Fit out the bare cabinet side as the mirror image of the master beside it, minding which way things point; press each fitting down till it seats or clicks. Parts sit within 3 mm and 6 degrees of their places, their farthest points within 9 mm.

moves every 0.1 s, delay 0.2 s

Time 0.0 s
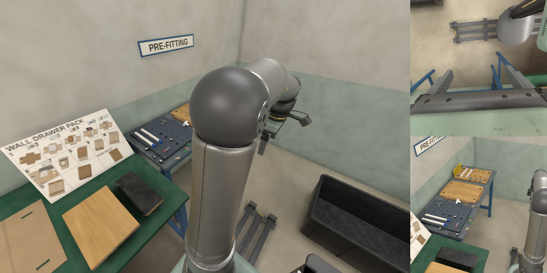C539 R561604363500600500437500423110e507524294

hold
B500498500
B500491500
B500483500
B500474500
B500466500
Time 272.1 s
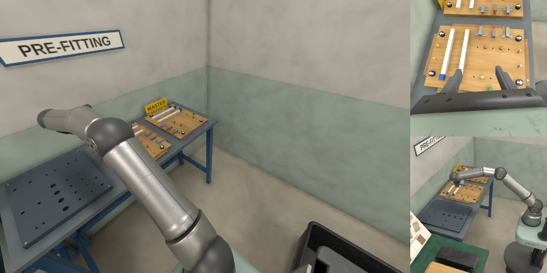C539 R383620399531577556588500452070e443559322

hold
hold
hold
hold
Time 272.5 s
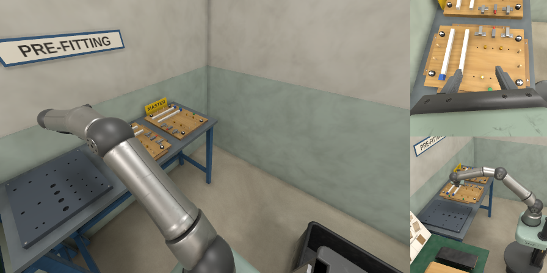C539 R383620399531577556588500452070e443559322

hold
hold
hold
hold
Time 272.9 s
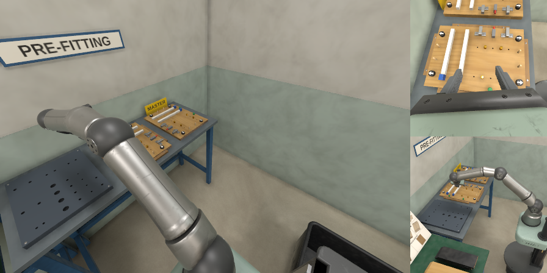C539 R383620399531577556588500452070e443559322

done
